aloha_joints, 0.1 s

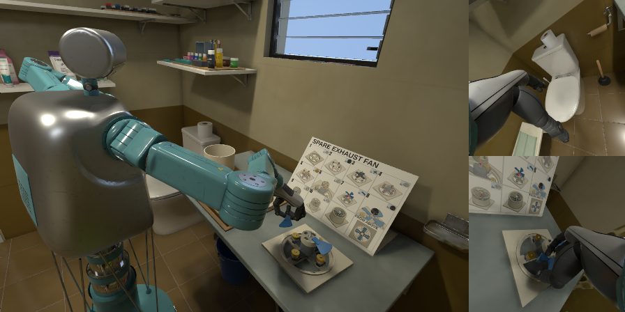R joints 47 81 -54 117 42 -92 109, 410 -499 108, 1 0 -100, 31 -95 0, 5, tips 18 31 107, 19 60 109, 7 44 63. L joints 28 112 -45 136 45 -48 86, 365 446 157, 0 0 -100, -91 -42 0, 96, tips 15 12 123, 21 -106 124, 4 -106 125. Torso joints 317. Base. Camera -194 -767 627, 69 59 -42, 66 -75 4
[0.486, 1.951, -0.779, 2.375, 0.791, -0.844, 1.497, 1.00, 0.015, 0.012, 0.123, 0.021, -0.106, 0.124, 0.004, -0.106, 0.125, 0.818, 1.418, -0.950, 2.036, 0.731, -1.602, 1.899, 0.06, 0.018, 0.031, 0.107, 0.019, 0.060, 0.109, 0.007, 0.044, 0.063, 0.317, 0.000, 0.000, 0.000]

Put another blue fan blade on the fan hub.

[0.486, 1.951, -0.780, 2.375, 0.791, -0.843, 1.497, 1.00, 0.015, 0.012, 0.123, 0.021, -0.106, 0.124, 0.004, -0.106, 0.125, 0.827, 1.371, -0.916, 1.854, 0.798, -1.734, 2.048, 0.00, 0.018, 0.038, 0.103, 0.020, 0.052, 0.105, 0.007, 0.044, 0.063, 0.317, 0.000, 0.000, 0.000]
